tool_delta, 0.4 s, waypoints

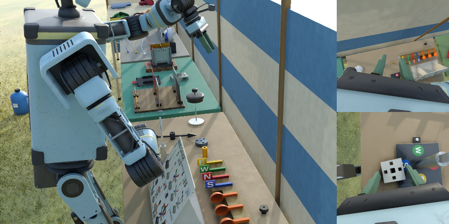R -165 898 1531, 0 87 49, 95 -14 26, 71. L 131 470 1646, 47 87 -17, -32 -1 -95, 36. Base. Camera 1644, -3 41 91, 100 7 0

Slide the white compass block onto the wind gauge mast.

R496500506 L500500500499500501500 B500500500
